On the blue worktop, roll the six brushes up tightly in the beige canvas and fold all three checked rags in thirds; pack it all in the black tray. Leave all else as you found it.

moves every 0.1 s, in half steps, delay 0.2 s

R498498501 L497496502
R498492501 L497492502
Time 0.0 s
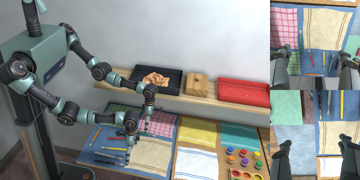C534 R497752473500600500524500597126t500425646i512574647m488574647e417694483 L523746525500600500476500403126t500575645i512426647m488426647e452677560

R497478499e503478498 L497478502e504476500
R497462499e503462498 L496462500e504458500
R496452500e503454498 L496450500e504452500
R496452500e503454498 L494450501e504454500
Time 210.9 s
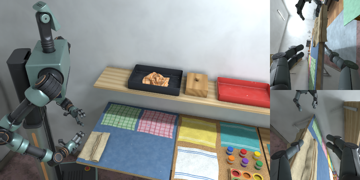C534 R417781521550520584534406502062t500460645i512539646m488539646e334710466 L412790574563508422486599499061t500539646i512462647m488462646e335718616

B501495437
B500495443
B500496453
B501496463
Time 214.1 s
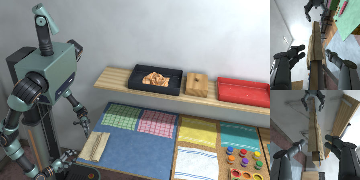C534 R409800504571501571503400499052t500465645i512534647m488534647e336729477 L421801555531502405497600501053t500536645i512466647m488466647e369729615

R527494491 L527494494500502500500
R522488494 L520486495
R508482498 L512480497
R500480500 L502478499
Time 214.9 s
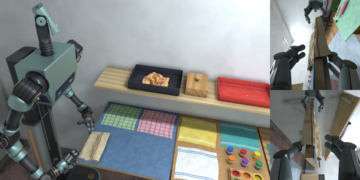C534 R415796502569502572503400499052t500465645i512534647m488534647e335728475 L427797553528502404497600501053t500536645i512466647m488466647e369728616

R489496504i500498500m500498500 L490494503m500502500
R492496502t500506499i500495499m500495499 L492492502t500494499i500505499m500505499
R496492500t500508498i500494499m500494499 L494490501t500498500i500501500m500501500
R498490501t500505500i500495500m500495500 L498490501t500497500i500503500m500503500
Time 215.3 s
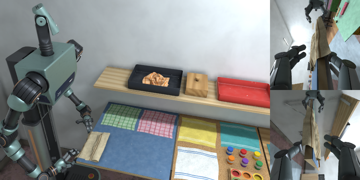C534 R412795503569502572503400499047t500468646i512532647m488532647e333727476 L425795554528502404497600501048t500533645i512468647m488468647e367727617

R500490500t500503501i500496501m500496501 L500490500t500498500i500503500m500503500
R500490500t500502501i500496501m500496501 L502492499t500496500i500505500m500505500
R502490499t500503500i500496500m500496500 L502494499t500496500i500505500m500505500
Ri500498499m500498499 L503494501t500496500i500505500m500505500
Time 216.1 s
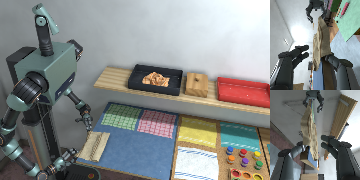C534 R412792502569502572503400499027t500478645i512522646m488522646e330725475 L425792554528502404497600501033t500526646i512476646m488475647e365725618

Lt500495499i500504499m500504499
Lt500501500i500499500m500499500
L503500501t500498500i500502500m500502500
Lt500502501i500499501m500499501
Lt500501501
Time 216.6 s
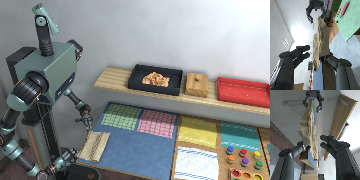C534 R412792502569502572503400499028t500477646i512522647m488522647e330725475 L425792554528502404497600501027t500522645i512479646m488478646e365725618

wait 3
Rt500502500i500498500m500498500 L502500499t500499500i500501500m500501500
R501502502t500503499i500498499m500498499 L502502499t500498499m500502499
R503506501t500507498i500494498m500494498 L502504499t500493498i500505499m500505499
R502506499t500505500i500495500m500495500 L500506500t500495500i500505500m500505500
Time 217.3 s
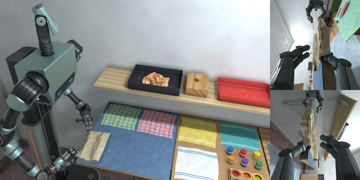C534 R412792503569501572503400499025t500478646i512521647m488521647e330725476 L425792554528502404497600501027t500523645i512479647m488478647e365725618

R502506499 L500506500i500505500
R500506500t500503501i500497501m500497501 L502506499t500498501i500504500m500504500
R500504500t500504500i500495500m500495500 L503504501t500496500i500505500m500505500
R500504500t500505500i500495500m500495500 L503504501t500495500i500505500m500505500
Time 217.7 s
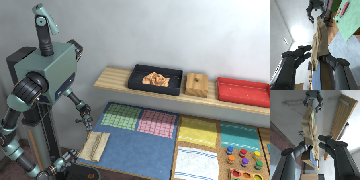C534 R412794502569501572503400499016t500483645i512516647m488516647e332726476 L425794554528502404497600501017t500518645i512484646m488483646e366726617

R500504500t500505500i500495500m500495500 Lt500495500i500505500m500504500
Rt500505500i500495500m500495500 L500502500t500496500i500505500m500505500
R502502499t500505500i500495500m500495500 Lt500495500i500505500m500505500
Rt500505500i500495500m500495500 Lt500495500i500505500m500505500
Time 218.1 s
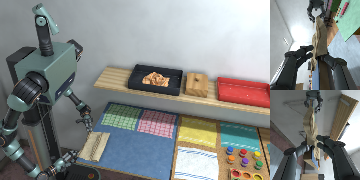C534 R412795502569501572503400499004t500489645i512510647m488511647e332727476 L425795554528502404497600501006t500512645i512490647m488488646e367727617

Rt500505500i500495500m500495500 Lt500496500i500505500m500505500
Rt500505500i500494500m500495500 Lt500495500i500505500m500505500
Rt500506500i500494500m500494500 L500500500t500495500i500505500m500505500
Rt500503499i500497499m500497499 Lt500495500i500505500m500505500
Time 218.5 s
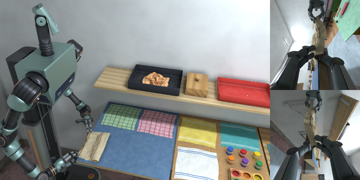C534 R412795502569501572503400499000t500493646i512506647m488507648e333727476 L425795554528502404497600501000t500507645i512495647m488494647e367727617

Rt500511495i500491496m500491496 Lt500497499i500503499m500502499
Rt500518491i500486493m500485493 Lt500490495i500509496m500508496
Rt500520489i500484492m500483492 Lt500484492i500514493m500513494
Lt500481490i500516492m500515493
hold
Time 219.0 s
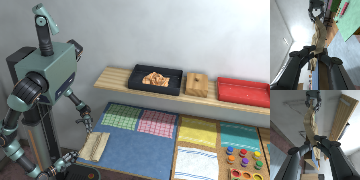C534 R412795502569501572503400499000t500494647i512504647m488506648e333727476 L425795554528502404497600501000t500506646i512495648m488495647e367727617

R500498500501500502500 L502498499499500503500
R503490501502500511500 L503490501502500511500
R504482500504502519500 L504482500506498518500
R505478497506504522500 L507478500506498522500
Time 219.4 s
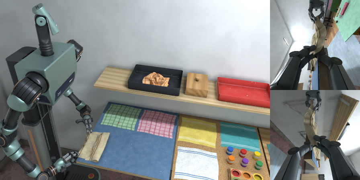C534 R412795502569502572505400499000t500494646i512503647m488506648e331726476 L425794554528502404495600501000t500505646i512496648m488497647e366726617

R507476496507504524500 L507476500507496524500
R510478497505502525500 L509478499507496524500
R510478497505502525500 L512478500505498525500
R512478497506502527500 L513478499506498527500
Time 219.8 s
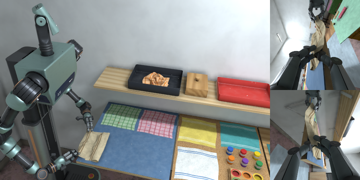C534 R414790502570511571521402495000t500494646i512503647m488506648e325721475 L426790554529512405479598506000t500505646i512496648m488497647e360721621

R512478497506502527500 L513480499508498526500
R514478496506502527500 L515478498507498528500
R516478495507502528500 L517476497508498530500
R519478493508502530500t500519490 L520476498508498530500
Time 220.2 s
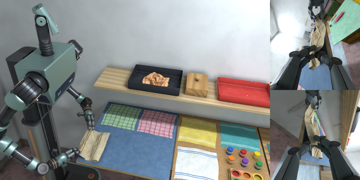C534 R416786501567522571540409490000t500494646i512503647m488506648e321717472 L429786554527522406460591510000t500505646i512496648m488498646e358718624

R521476492507500533500 L523476496507498533500
R522478494507500533500 L523480496507500533500
R525478495507502533500 L526480497507500533500
R527482494507502533500 L526482497509498532500
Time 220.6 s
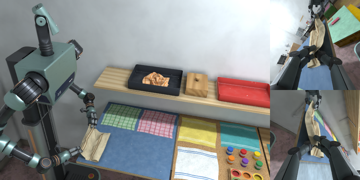C534 R420781500561533572560421486000t500494646i512503647m488506648e320716468 L433781553521534408440578515000t500504646i512496648m488498646e360717628

R526486492507500533500 L528484496509498532500
R526488492509500532500 L527488494506500531500
R528490493508502530500 L528492496508500530500
R528492493506502531500 L528492496508498530500
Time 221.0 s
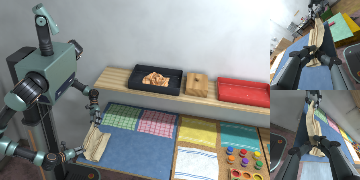C534 R425778499552543574577439482000t500495646i512503647m488506648e324719463 L439778553513543411423561519000t500504645i512496648m488498646e365720630

R528492493506500531500 L529492495508498530500
R528492493505500529500 L529492495508500530500
R529494495507500528500 L530494492508500530500
R531496494508500530500 L530496492508500530500
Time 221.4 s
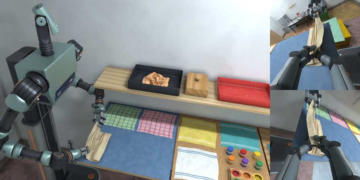C534 R431776497542550576588458479000t500495646i512503647m488506648e332724461 L444776551502550414412542522000t500504645i512496648m488498646e373725629

R528498493505500529500 L528498493507500528500
R528498493504500530500 L529500495509500527500
R529502495505500532500 L528502493510500529500
R529506495506500531500 L528506493511498531500
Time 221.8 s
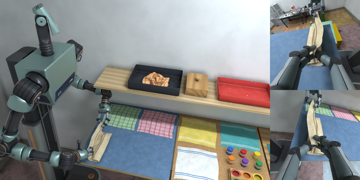C534 R437776496530555578595480477000t500495646i512503647m488505648e344730461 L451776550491555417405520524000t500504645i512496648m488498646e384731624

R530510492505500532500 L530510492511498531500
R528512493504500530500 L528512493510500529500
R525512495503500529500 L527512494509502527500
R521512497502500527500 L522512494511502526500
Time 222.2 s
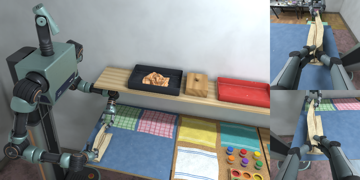C534 R443778494517558580597504477000t500495646i512503647m488505648e358736463 L457778548478558421403496524000t500504645i512496648m488499646e395736617

R519512496502500527500 L518512494510500524500
R518514494503500526500 L517514497511500523500
R516514495502500524500 L517514497510500522500
R514514496502498524500 L516514495508500521500
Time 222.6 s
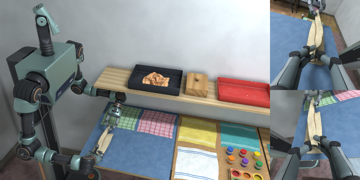C534 R448781493505558581594525477000t500495646i512503647m488505648e370738464 L461781547466558426406475523000t500504645i512495648m488499646e406738610

R514514496501498522500 L512514497508500521500
R509508499 L506508499
R500502500499500503500 L500502500502500503500
hold
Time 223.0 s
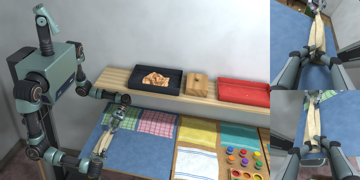C534 R451784492494556582589540478000t500495646i512504647m488505648e379738465 L465784546457556429411459522000t500504645i512495648m488499646e413739606

hold
hold
hold
hold
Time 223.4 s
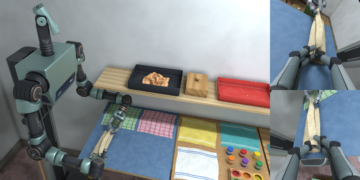C534 R451784492494556582589541478000t500495646i512504647m488505648e379738465 L465785546457556429411459521000t500504645i512495648m488499646e413739605

hold
R498498501
hold
hold
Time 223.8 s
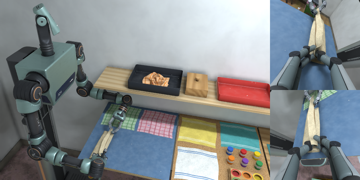C534 R451785492494557582589541478000t500495646i512504647m488505648e379738465 L465785546457556429411459521000t500504645i512495648m488499646e413739605

hold
hold
hold
hold
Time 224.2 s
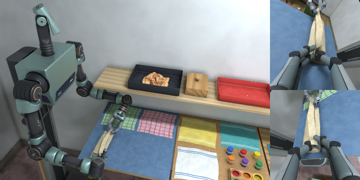C534 R451785492494557582589541478000t500495646i512503647m488505648e379738465 L465785546457556429411459521000t500504645i512495648m488499646e413739605

hold
hold
hold
hold
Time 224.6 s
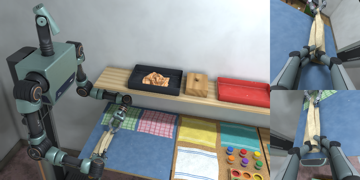C534 R451785492494557582589541478000t500495646i512503647m488505648e379738465 L465785546457556429411459521000t500504645i512495648m488499646e413739605

hold
hold
hold
hold
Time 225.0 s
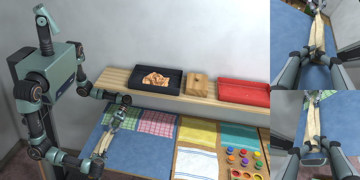C534 R451785492494557582589541478000t500495646i512503647m488505648e379738465 L465785546457556429411459521000t500504645i512495648m488499646e413739605

hold
hold
hold
hold
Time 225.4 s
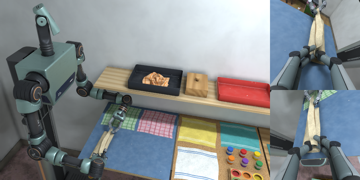C534 R451785492494557582589541478000t500495646i512503647m488505648e379738465 L465785546457556429411459521000t500504645i512495648m488499646e413739605

hold
hold
hold
hold
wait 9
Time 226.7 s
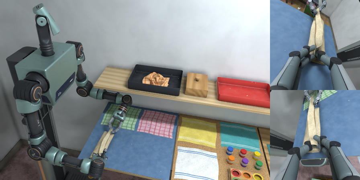C534 R451785492494557582589541478000t500495646i512503647m488505648e379738465 L465785546457556429411459521000t500504645i512495648m488499646e413739605

hold
hold
hold
hold
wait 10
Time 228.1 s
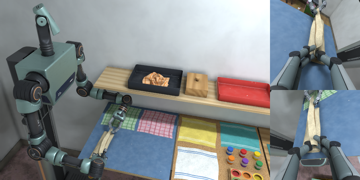C534 R451785492494557582589541478000t500495646i512503647m488505648e379738465 L465785546457556429411459521000t500504645i512495648m488499646e413739605

hold
hold
hold
hold
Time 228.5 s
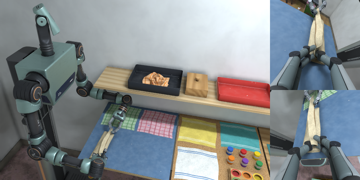C534 R451785492494557582589541478000t500495646i512503647m488505648e379738465 L465785546457556429411459521000t500504645i512495648m488499646e413739605

hold
hold
hold
hold
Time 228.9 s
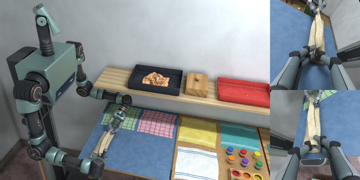C534 R451785492494557582589541478000t500495646i512503647m488505648e379738465 L465785546457556429411459521000t500504645i512495648m488499646e413739605

hold
hold
hold
hold
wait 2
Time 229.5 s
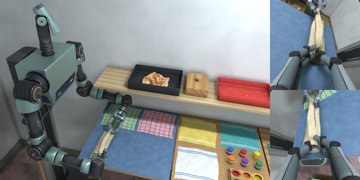C534 R451785492494557582589541478000t500495646i512503647m488505648e379738465 L465785546457556429411459521000t500504645i512495648m488499646e413739605

hold
hold
hold
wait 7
R503504498504500502500 L503504498499500503500
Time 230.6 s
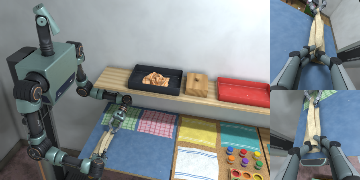C534 R451785492494557582589541478000t500495646i512503647m488505648e379738465 L465785546457556429411459521000t500504645i512495648m488499646e413739605

R510508497506502506500 L510510497500500507500
R512510497504502507500 L512510497499498510500
R511510498504502507500 L512508497498498508500
R510508497503502505500 L511508498
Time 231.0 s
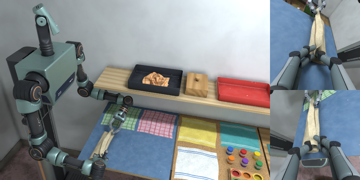C534 R453786492493554584587544479000t500495646i512503647m488505648e382738465 L466786546455554429413455521000t500504645i512495648m488499646e417738604

R508508498 L511506498499498503500
R508506498503500501500 L508504498
R509504499 L508504498
R511502498 L510504497
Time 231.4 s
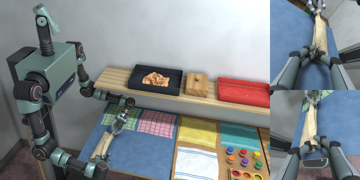C534 R455788491492552585586547479000t500495646i512503647m488505648e386738464 L469788545454552428414453521000t500504645i512495648m488499646e420738603

R510502497 L511502498498500501500
R508502498500502500500 L509502499
R508502498 L509502499
R508502498 L508502498
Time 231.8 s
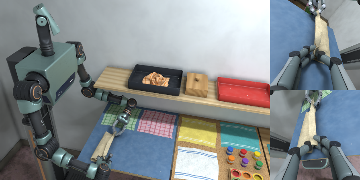C534 R458789491493551586586547479000t500495646i512503647m488505648e389737464 L471789545454551428415452521000t500504645i512495648m488499646e423737602

R508500498502500499500 L508500498499498498500
R508500498 L508500498
R508500498 L506500499
L504498500
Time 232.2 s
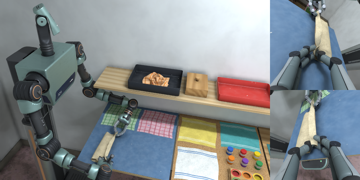C534 R460790490493550586586547479000t500495646i512503647m488505648e392737463 L473790544455551427414453521000t500504645i512495648m488499646e425737601

R500498500
hold
hold
hold
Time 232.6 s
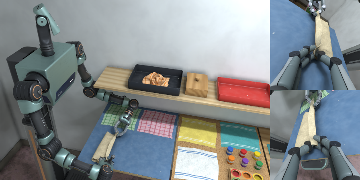C534 R461790490493550586586547479000t500495646i512503647m488505648e392736463 L474790544455551427414453521000t500504645i512495648m488499646e426737601

hold
R496498500 L496498500
hold
hold
hold
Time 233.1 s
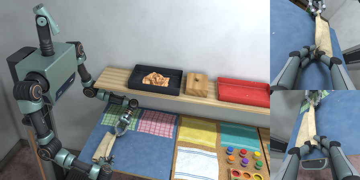C534 R460790490493550586586547479000t500495646i512503647m488505648e392736463 L474790544455551427414453521000t500504645i512495648m488499646e425737601

hold
hold
hold
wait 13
R492488502499500494500 L492488502497500495500
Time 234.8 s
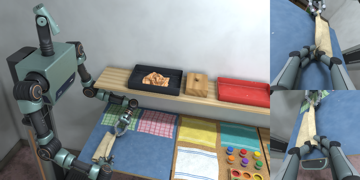C534 R460790490493550586586547479000t500495646i512503647m488505648e392736463 L474790544455551427414453521000t500504645i512495648m488499646e425737601

R486478504497500488500 L486478504496500489500
R481474504495500484500 L482474506496500486500
R480476505495500484500 L481476507496500486500
R480478505496500486500 L480478505496500486500
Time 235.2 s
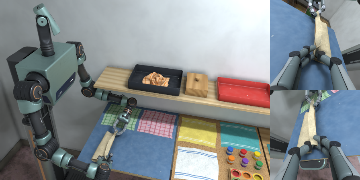C534 R458786490497553585589540478000t500495646i512503647m488505648e386738463 L472786545458553426411459521000t500504645i512496648m488499646e420738604

R480478505498500485500 L480478505495500484500
R480478505497500483500 L480478505495500484500
R476478507497500483500 L475478505495500484500
R473480506497500483500 L473480506494500482500
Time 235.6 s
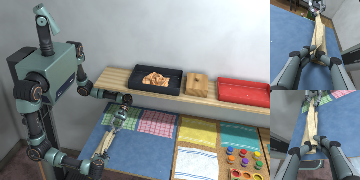C534 R454782491503555583593529477000t500495646i512503647m488505648e376738463 L468782546464555424407471522000t500504645i512496648m488499646e412738608

R473482506499500482500 L473482506493500483500
R472482507498500480500 L472482507492500482500
R472486507499500482500 L473484506493500483500
R481490504500500488500 L481490504496500489500
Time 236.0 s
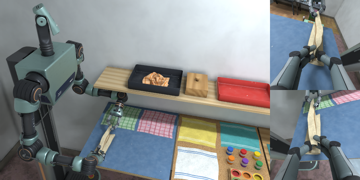C534 R449778493511556582596516477000t500495646i512503647m488505648e366737462 L463778547472556422404484523000t500504645i512496648m488499646e403738614

hold
hold
R500500500
hold
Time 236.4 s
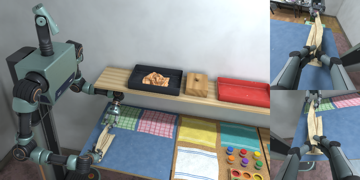C534 R447777493514555582597511477000t500495646i512503647m488505648e362736462 L460777547475556421403489523000t500504645i512496648m488499646e399737616

hold
hold
hold
L498498501
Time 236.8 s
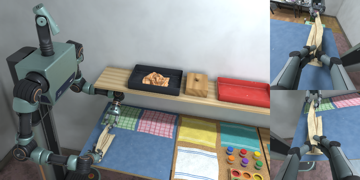C534 R447777493514555582597511477000t500495646i512503647m488505648e362736462 L460777547475556421403489524000t500504645i512496648m488499646e399737616

hold
R498498501
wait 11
R510508497499500503500 L511508498501500502500
R520518495499500505500 L523518496503500505500
R527522494500500507500 L530522492503502505500
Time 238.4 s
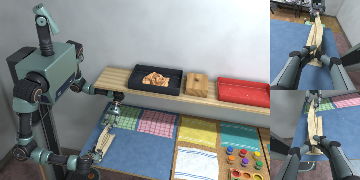C534 R447777493513555582597511477000t500495646i512503647m488505648e363737462 L461777547474556421403489523000t500504645i512496648m488499646e400737615

R529520495501500506500 L530520492503500505500
R527518494500500504500 L527518494503500505500
R522516494498500504500 L522516494502500503500
R522514494 L522514494
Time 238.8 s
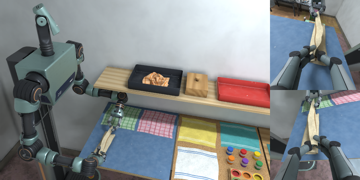C534 R453782492511556582596516477000t500495646i512503647m488505648e371738463 L467782546472556422404484523000t500504645i512496648m488499646e408738610

R527514494 L522514494503500501500
R528514493498500501500 L522514494
R528514493 L522514494502500499500
R528512493 L520512495
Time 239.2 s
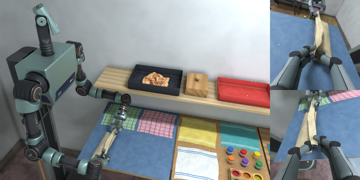C534 R459785490510556582596517477000t500495646i512503647m488505648e379738464 L472785545470557423404482524000t500504645i512496648m488499646e414738607

R528510493497500499500 L520510495502500499500
R525508495 L519510496
R523508496 L517508497502500499500
R519506496497500499500 L514506496
